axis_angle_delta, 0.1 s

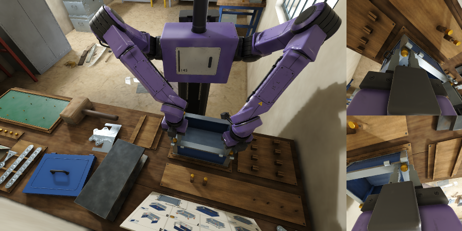R 447 -79 138, 0 0 -100, -20 -98 0, 27. L 488 154 136, 0 0 -100, 32 -95 0, 27. Base. Camera 815 -25 765, -62 -10 -78, -10 99 -4

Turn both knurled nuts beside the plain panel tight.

right position: 0.1 -0.2 0.0; rotation: 0.00 0.00 1.00 15.7; gripper: 3.3
left position: 0.1 -0.2 0.1; rotation: 0.00 0.00 1.00 15.7
base: 0.0 0.0 0.0
